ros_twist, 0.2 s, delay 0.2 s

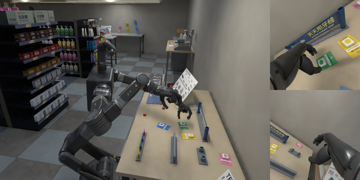R 428 -380 351, 42 -7 -90, 89 -16 43, 53, tips 15 13 125, 24 81 126, 7 81 125, -10 40 66, -21 39 59. L 623 -62 66, 0 0 -100, -100 6 0, 53, tips 15 -13 124, 24 -80 125, 6 -81 125, -10 -40 66, -21 -39 60. Base. Camera 161 -1260 827, 6 91 -40, 100 -6 1

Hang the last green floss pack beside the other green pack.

right_twist: {linear: {x: 0.000, y: 0.000, z: 0.000}, angular: {x: 0.00, y: 0.00, z: 0.00}}
right_gripper: {position: 0.053}
right_thumb: {thumb_x: 0.000, thumb_y: 0.000, thumb_z: 0.000}
right_index: {index_x: 0.000, index_y: 0.000, index_z: 0.000}
right_middle: {middle_x: 0.000, middle_y: 0.000, middle_z: 0.000}
right_ring: {ring_x: 0.000, ring_y: 0.000, ring_z: 0.000}
right_little: {little_x: 0.000, little_y: 0.000, little_z: 0.000}
left_twist: {linear: {x: 0.000, y: 0.004, z: -0.107}, angular: {x: 0.00, y: 0.00, z: 0.00}}
left_gripper: {position: 0.053}
left_thumb: {thumb_x: 0.000, thumb_y: 0.000, thumb_z: 0.000}
left_index: {index_x: 0.000, index_y: 0.000, index_z: 0.000}
left_middle: {middle_x: 0.000, middle_y: 0.000, middle_z: 0.000}
left_ring: {ring_x: 0.000, ring_y: 0.000, ring_z: 0.000}
left_little: {little_x: 0.000, little_y: 0.000, little_z: 0.000}
cmd_vel: {linear: {x: 0.000, y: 0.000}, angular: {z: 0.00}}
